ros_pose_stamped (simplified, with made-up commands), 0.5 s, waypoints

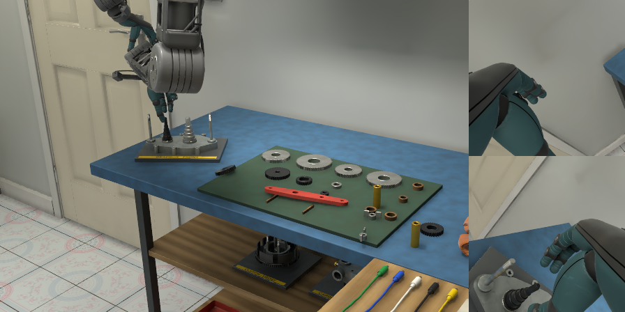R 161 130 922, 16 -2 -99, 68 73 10, 49, tips 15 15 124, 24 79 125, 7 79 125, -10 40 66. L 299 491 1012, 1 0 -100, -99 -17 -1, 96, tips 15 12 123, 21 -106 124, 4 -106 125, -13 -107 122. Base. Camera -648 -1366 1473, 53 76 -38, 81 -59 -5
right_pose: {position: {x: 0.1610, y: 0.1300, z: 0.9217}, orientation: {x: 0.369, y: 0.926, z: 0.021, w: 0.078}}
right_gripper: {position: 0.0494}
right_thumb: {thumb_x: 0.0152, thumb_y: 0.0146, thumb_z: 0.1239}
right_index: {index_x: 0.0237, index_y: 0.0790, index_z: 0.1255}
right_middle: {middle_x: 0.0066, middle_y: 0.0790, middle_z: 0.1253}
right_ring: {ring_x: -0.0098, ring_y: 0.0404, ring_z: 0.0658}
left_pose: {position: {x: 0.2991, y: 0.4907, z: 1.0119}, orientation: {x: -0.765, y: 0.644, z: -0.001, w: 0.004}}
left_gripper: {position: 0.0960}
left_thumb: {thumb_x: 0.0151, thumb_y: 0.0120, thumb_z: 0.1231}
left_index: {index_x: 0.0211, index_y: -0.1057, index_z: 0.1242}
left_middle: {middle_x: 0.0040, middle_y: -0.1062, middle_z: 0.1253}
left_ring: {ring_x: -0.0125, ring_y: -0.1069, ring_z: 0.1215}
base: {forward: 0.0000, left: 0.0000, turn_left: 0.000}

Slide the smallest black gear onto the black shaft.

right_pose: {position: {x: 0.1854, y: 0.0507, z: 0.9715}, orientation: {x: 0.418, y: 0.906, z: 0.014, w: 0.063}}
right_thumb: {thumb_x: 0.0153, thumb_y: 0.0146, thumb_z: 0.1239}
right_index: {index_x: 0.0237, index_y: 0.0797, index_z: 0.1253}
right_middle: {middle_x: 0.0065, middle_y: 0.0798, middle_z: 0.1252}
right_ring: {ring_x: -0.0099, ring_y: 0.0408, ring_z: 0.0656}
left_pose: {position: {x: 0.2992, y: 0.4908, z: 1.0120}, orientation: {x: -0.765, y: 0.644, z: -0.001, w: 0.004}}
base: {forward: -0.0001, left: 0.0001, turn_left: 0.000}
